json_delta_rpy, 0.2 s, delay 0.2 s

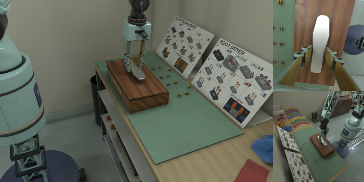R 639 -22 950, -5 5 -100, -100 0 5, 50. Base. Camera 229 -1028 1525, 32 76 -56, 92 -39 0

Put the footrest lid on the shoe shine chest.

{"arm": {"position": {"x": -0.5, "y": 0.3, "z": -1.4}, "rotation": {"roll": -0.7, "pitch": -0.2, "yaw": 0.0}, "grip": 0.23}}
